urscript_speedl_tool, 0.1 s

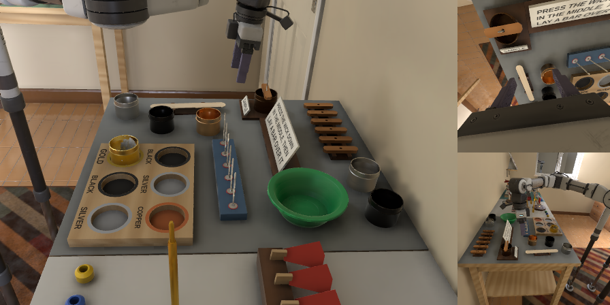R 42 390 903, -13 99 -1, 14 0 -99, 74. Base. Camera 529, 3 57 82, 100 -5 0

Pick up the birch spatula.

speedl(in_tool([-0.103, -0.051, 0.122, 0.02, -0.69, 0.00]), a=5)
rq_move(176)
set_base([0.000, 0.000, 0.00])
